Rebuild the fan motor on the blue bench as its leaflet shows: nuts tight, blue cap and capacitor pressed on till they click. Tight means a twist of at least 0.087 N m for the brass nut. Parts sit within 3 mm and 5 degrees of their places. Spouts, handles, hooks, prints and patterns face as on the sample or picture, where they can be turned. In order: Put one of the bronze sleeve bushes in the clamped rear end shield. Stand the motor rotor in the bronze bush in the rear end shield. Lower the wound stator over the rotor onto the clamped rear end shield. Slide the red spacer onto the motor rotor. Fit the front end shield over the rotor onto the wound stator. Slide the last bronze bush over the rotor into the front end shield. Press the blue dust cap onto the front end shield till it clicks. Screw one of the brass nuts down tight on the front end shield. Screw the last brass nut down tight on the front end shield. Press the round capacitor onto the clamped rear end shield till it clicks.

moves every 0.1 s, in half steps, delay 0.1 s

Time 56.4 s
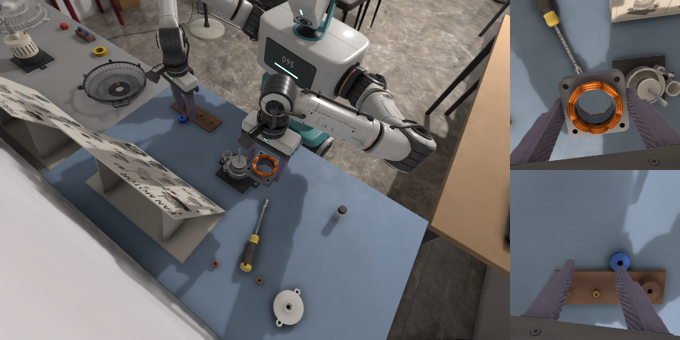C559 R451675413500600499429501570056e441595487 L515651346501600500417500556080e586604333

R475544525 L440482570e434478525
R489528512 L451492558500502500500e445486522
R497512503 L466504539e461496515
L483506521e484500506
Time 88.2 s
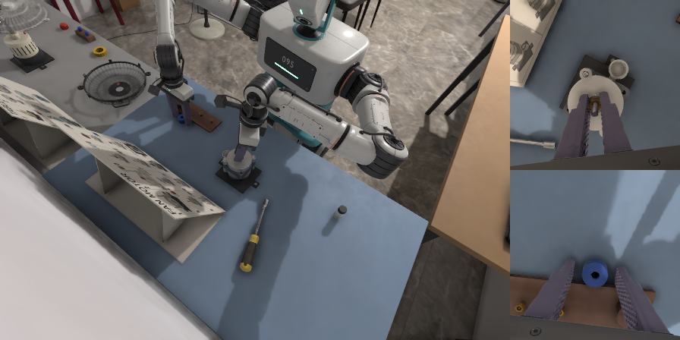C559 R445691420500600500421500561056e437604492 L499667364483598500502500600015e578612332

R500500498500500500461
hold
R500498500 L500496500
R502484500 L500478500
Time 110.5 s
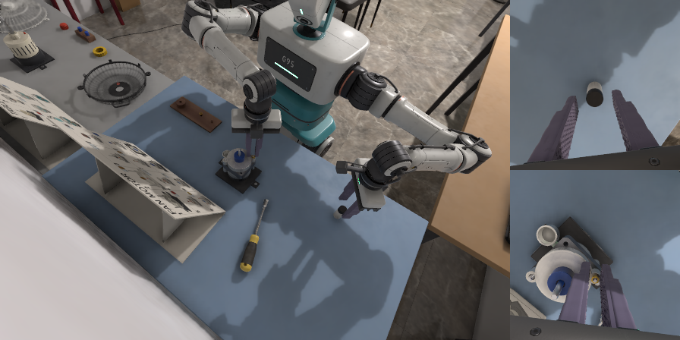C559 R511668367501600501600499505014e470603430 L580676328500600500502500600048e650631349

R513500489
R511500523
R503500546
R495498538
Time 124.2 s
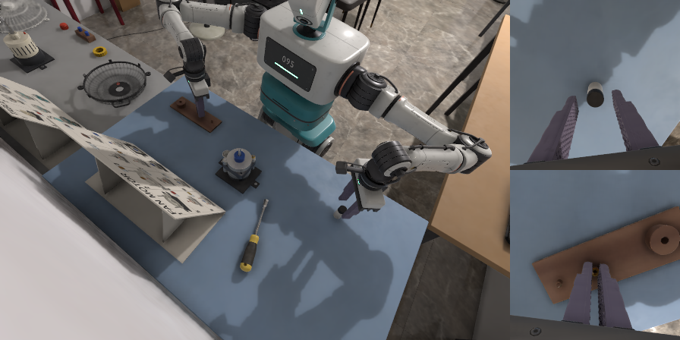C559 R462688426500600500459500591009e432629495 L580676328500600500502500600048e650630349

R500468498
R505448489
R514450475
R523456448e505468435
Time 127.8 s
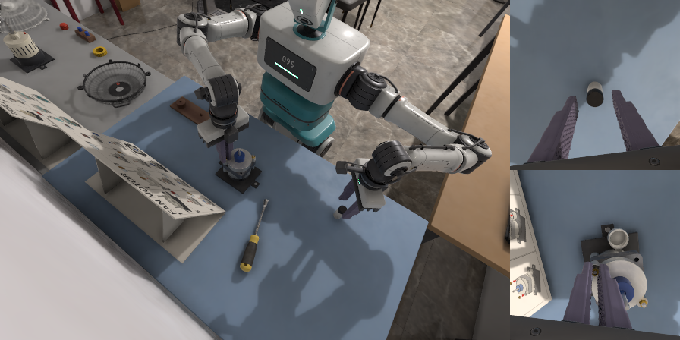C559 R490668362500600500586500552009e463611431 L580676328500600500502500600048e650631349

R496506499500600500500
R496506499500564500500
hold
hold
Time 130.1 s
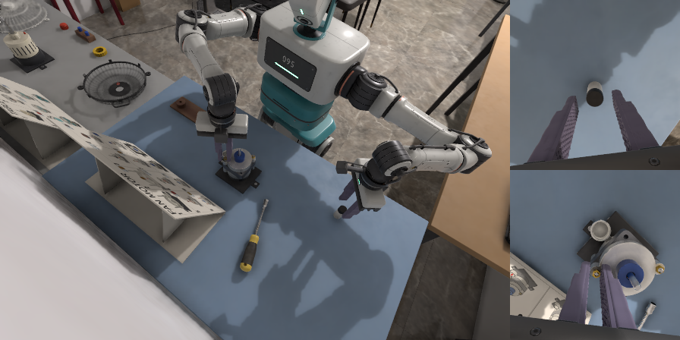C559 R489668361501600500600499497014e462610432 L581676328500600500502500600048e650631349

R508502492
R510502525
R503500546
R492500535
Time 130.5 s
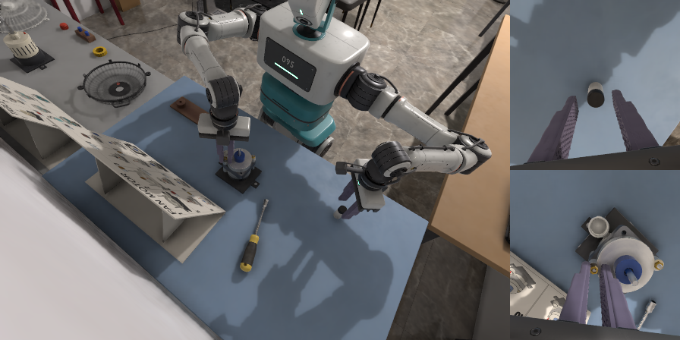C559 R490668362500600500600500496014e463610431 L580677327500600500502500600048e650631349

R482500506
R486500472502500500500
R491500451
R500502459
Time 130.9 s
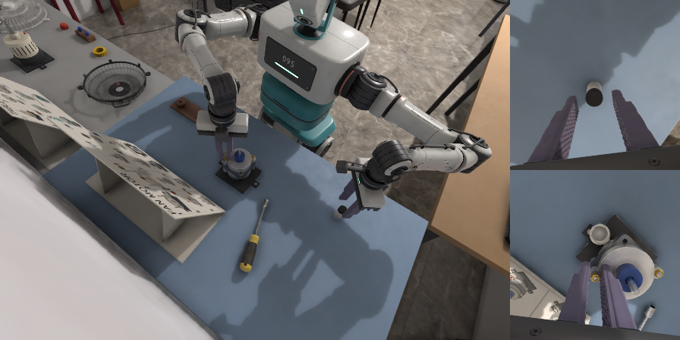C559 R489668362501600501600499497014e462610433 L581676328500600500502500600048e650631349

R509502490
R510500525
R504500544
R490500533
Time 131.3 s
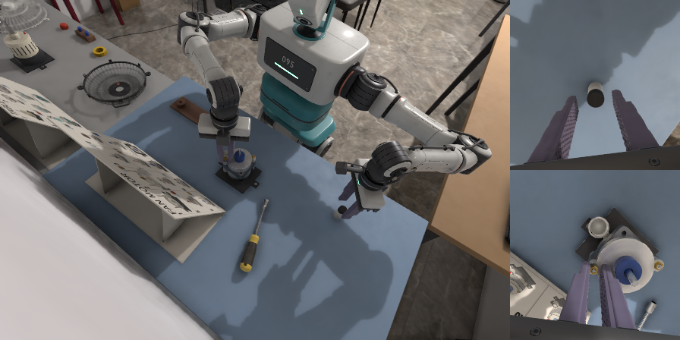C559 R490668362500600500600500496014e464610431 L580676327500600500502500600048e650631349

R484500508
R486500472
R491502453
R499502461
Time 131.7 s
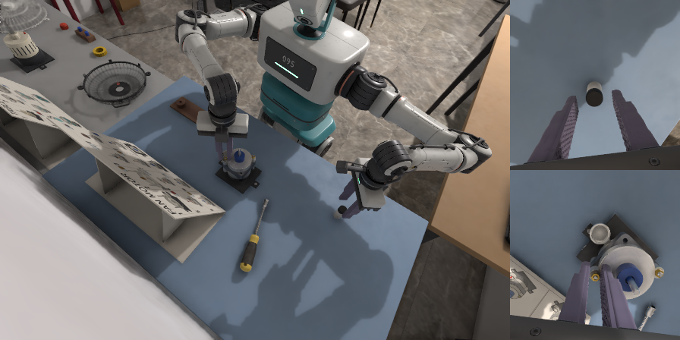C559 R489668362501600500600499497014e462610432 L581676328500600500502500600048e650631349

R509502490
R510500525
R504498544
R492500533
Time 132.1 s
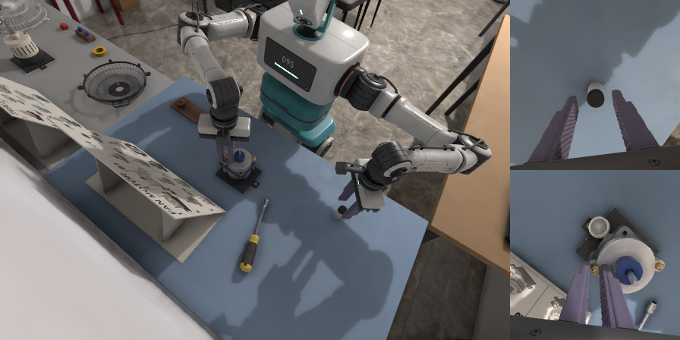C559 R490669362500600500600500496014e464610431 L580677327500600500502500600048e650631349

R482500506
R486500472
R491500453
R499500463
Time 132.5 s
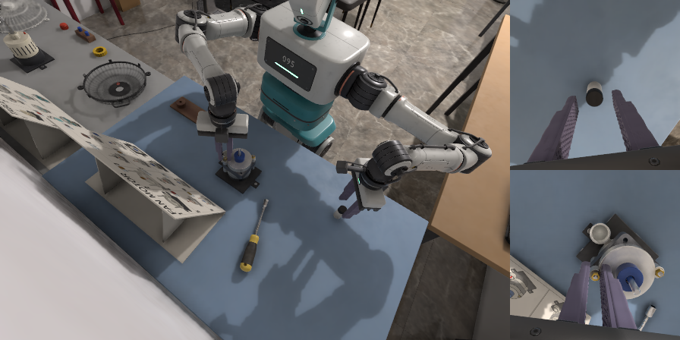C559 R489668362501600500600499497014e462610432 L581676328500600500502500600048e650631349

R509502490
R510500525
R504498544
R490500533
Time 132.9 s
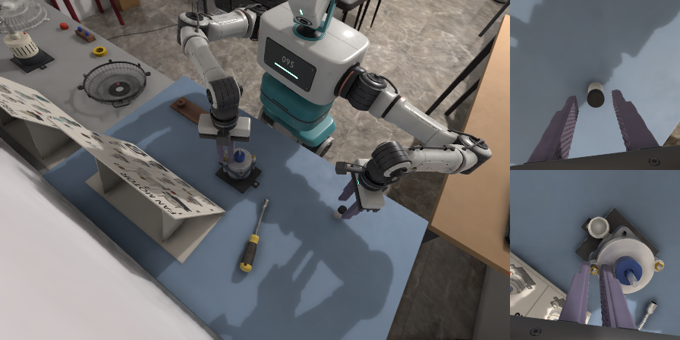C559 R490669362500600500600500496014e464610431 L580677327500600500502500600048e650631349

R482500506
R486500472
R491500451
R499500461
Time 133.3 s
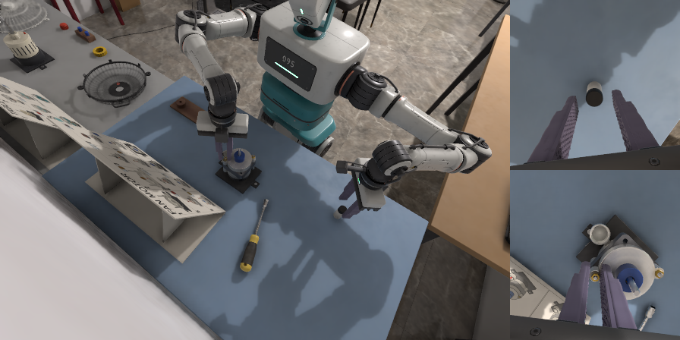C559 R489668362501600501600499497014e462610432 L581676328500600500502500600048e650631349

R509500490
R510500525
R504500544
R492500533
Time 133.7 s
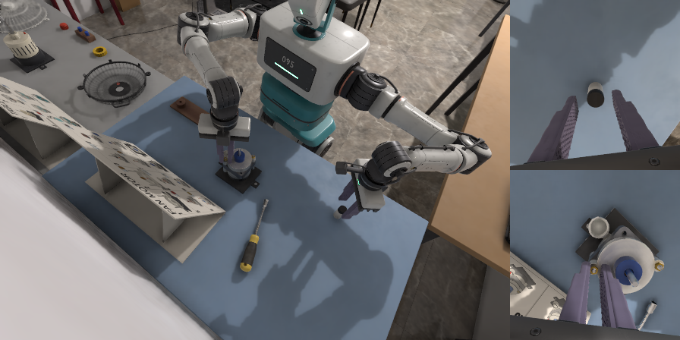C559 R490669362500600500600500496014e464610431 L580677327500600500502500600048e650631349

R482500506
R486500472
R491500451
R500500459
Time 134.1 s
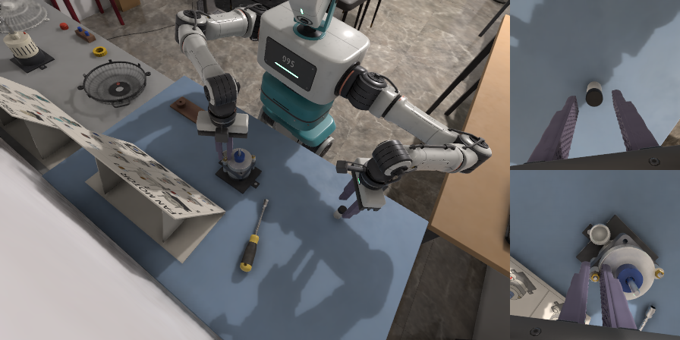C559 R489668362501600501600499497014e461610432 L581676328500600500502500600048e650631349

R509500490
R510500527
R504500544
R491500531
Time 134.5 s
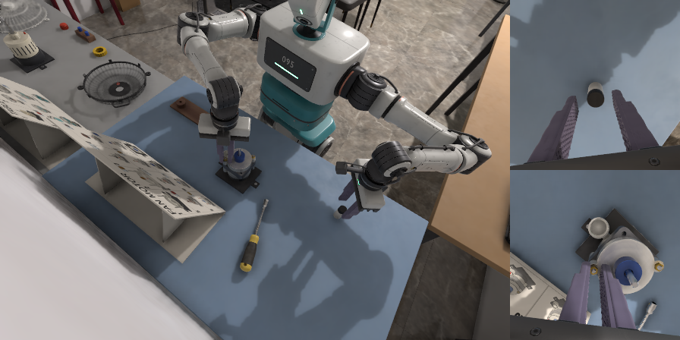C559 R490669363500600500600500496014e463610431 L580676327500600500502500600048e650631349

R483500504
R486500472
R489500452
R499500463
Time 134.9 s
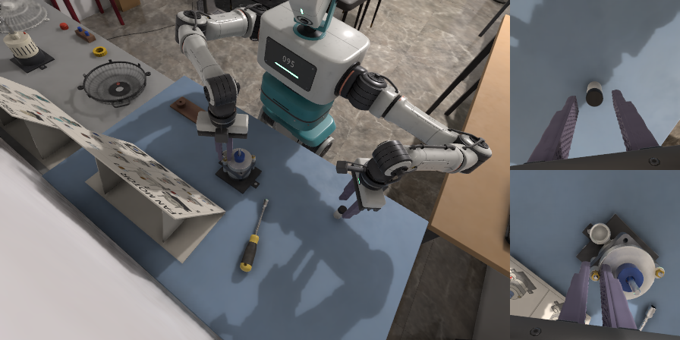C559 R489669362501600501600499497014e462610432 L581676328500600500502500600048e650631349

R509500490
R510500525
R504500544
R490500533
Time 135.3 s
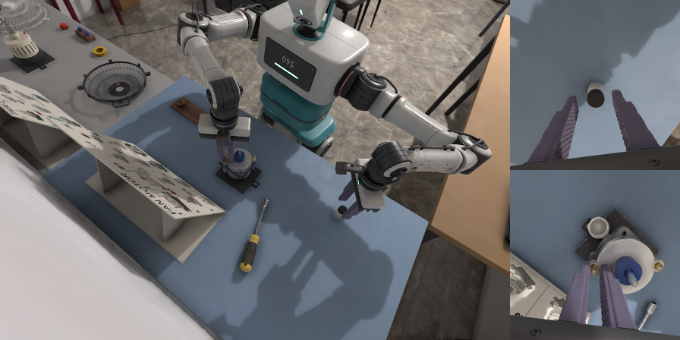C559 R490669362500600500600500496014e463610431 L580677327500600500502500600048e650631349

R482498506
R486500472
R491500451
R499502461
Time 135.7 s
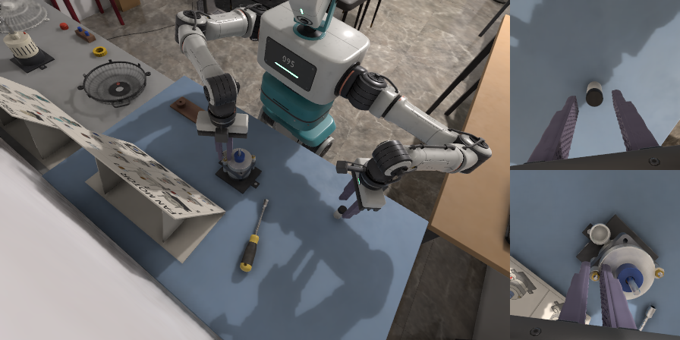C559 R489668362501600501600499497014e461610432 L581676328500600500502500600048e650631349

R508502485
R509500521
R504498542
R492498533
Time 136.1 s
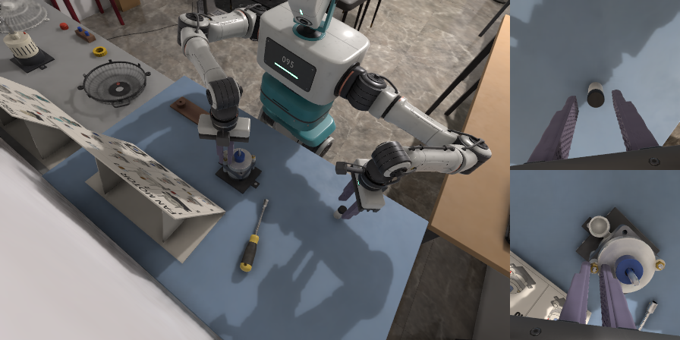C559 R490669362499600500600501496014e464610431 L580677327500600500502500600048e650631349

R484500508
R487500476
R489502460
R493502476
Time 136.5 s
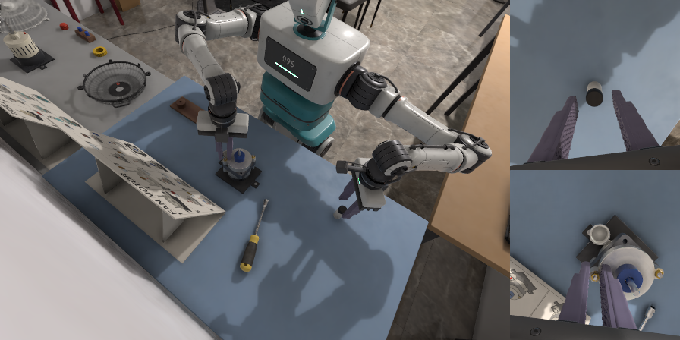C559 R489668362501600500600499497014e461610432 L581676328500600500502500600048e650631349

R497502503
R498500510
R499500506
hold
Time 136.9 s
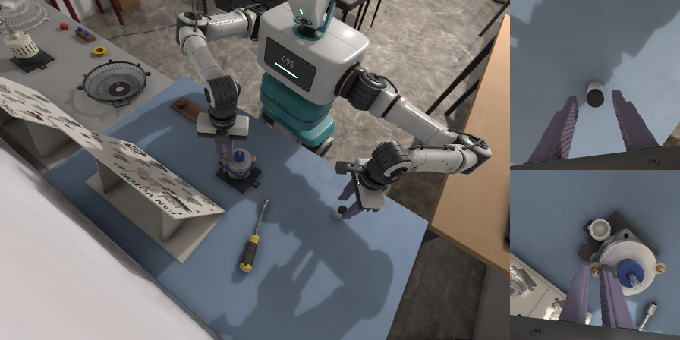C559 R489669362500600500600500496014e462610431 L580676328500600500502500600048e650631349

hold
hold
R498500500500496500500
R498500500500466500500
R498502500500442500500
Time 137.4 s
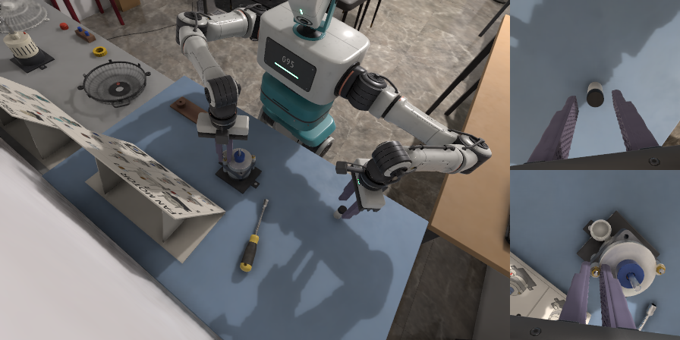C559 R489669362500600500600500501014e462610432 L580676328500600500502500600048e650631349

R498502500500456500500
hold
hold
R500500500500500502486
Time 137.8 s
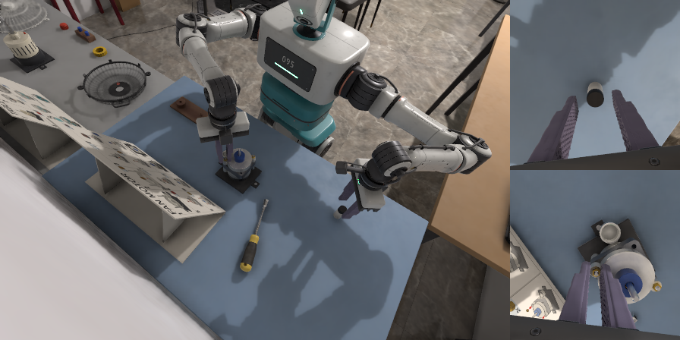C559 R489669362501600500596500527014e462611431 L580676328500600500502500600048e650631349

hold
hold
hold
hold
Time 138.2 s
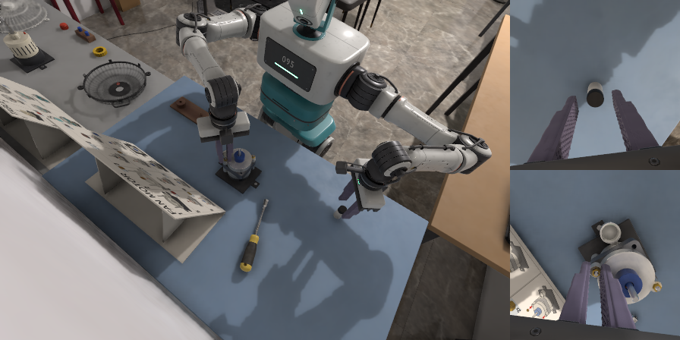C559 R490669362500600500596500527010e462611431 L580676328500600500502500600048e650631349

R496500499
R496500499500508500500
R496500499500546500500
R496500499500584500500 L500502500
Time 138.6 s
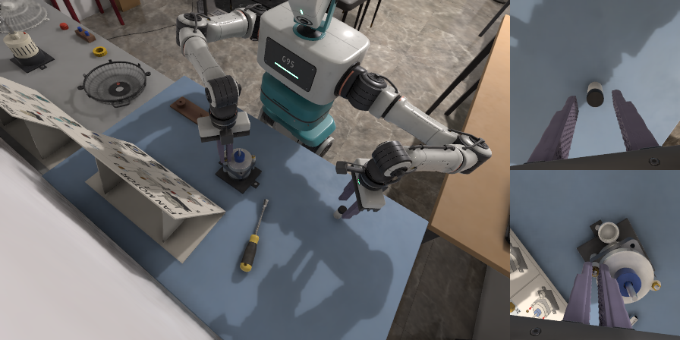C559 R490669362500600500598500521009e462611431 L580676328500600500502500600048e650631349

R496500499500600500500 L500514500
R496500499500598500500 L500526500
R496500499500564502500 L500530500
R494500501500526502500 L500526500
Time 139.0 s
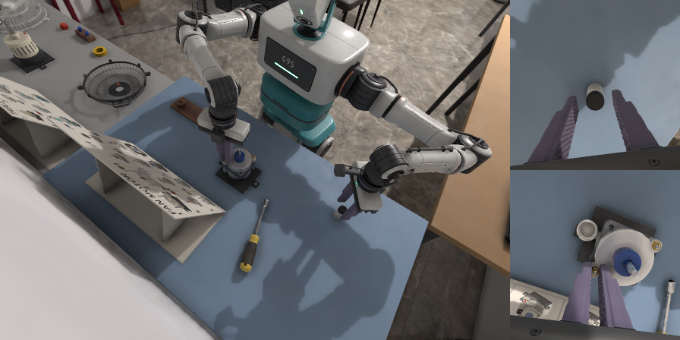C559 R490669362501600500590499456010e463610432 L580680328500600500502500600048e650631349

L500516500
hold
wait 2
R500500500500500500500
hold
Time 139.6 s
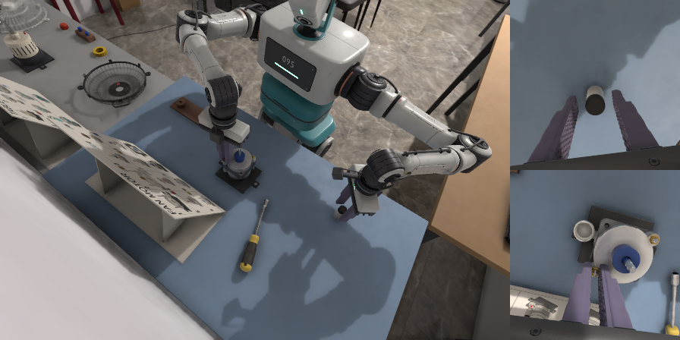C559 R490669362500600499587499451010e462609432 L580683328500600500502500600048e651631350

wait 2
R498500500500500500510 L500500500500500498460
R498500500500500500506 L500500500500500498460
L500500500500500500460
L500500500500500500463
